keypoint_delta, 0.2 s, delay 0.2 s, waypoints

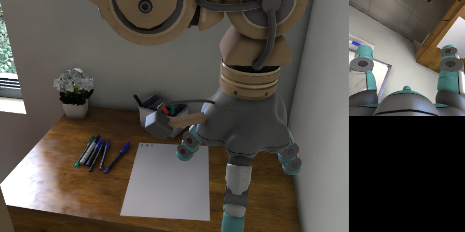R 79 286 338, 0 100 0, 19 0 98, 133, tips 0 -80 120, 70 40 120, -70 40 120. Camera 630, 1 51 86, 100 -1 0

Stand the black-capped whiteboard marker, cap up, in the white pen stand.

R494504509501500504499500495t500506500i496497500m504497500
